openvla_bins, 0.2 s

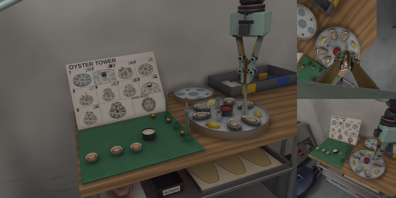R 383 -87 945, 9 92 38, 74 19 -64, 6. Base. Camera 505, -9 -92 -38

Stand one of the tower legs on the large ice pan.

128 131 129 128 128 128 0 128 128 128
